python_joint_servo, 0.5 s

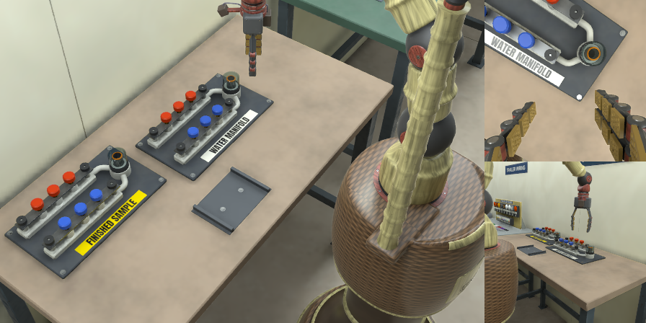R joints 3 9 29 91 0 51 137, 586 -31 1083, 0 0 -100, 65 -76 0, 80. Torso joints 286. Base. Camera -358 1042 2297, 44 -48 -76, -74 -67 0
arm.servo_j([0.056, 0.150, 0.510, 1.585, -0.001, 0.896, 2.384])
arm.gripper.move(0.080)
torso.move(0.286)
base.move(0.000, 0.000, 0.000)

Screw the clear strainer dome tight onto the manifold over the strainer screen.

finish()
